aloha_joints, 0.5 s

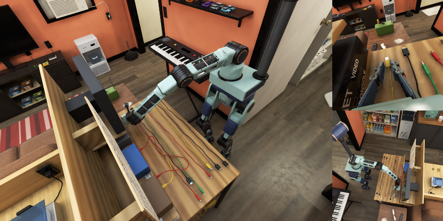R joints 4 83 -19 47 140 -51 -71, 678 -341 24, 2 -76 -65, -100 -4 1, 23. Torso joints 429. Base. Camera 800 487 889, -32 -58 -74, -80 59 -11
[0.062, 1.453, -0.333, 0.825, 2.436, -0.890, -1.231, 0.17, 0.429, 0.000, 0.000, 0.000]

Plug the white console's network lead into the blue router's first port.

[0.058, 1.446, -0.336, 0.843, 2.430, -0.876, -1.227, 0.00, 0.429, 0.000, 0.000, 0.000]
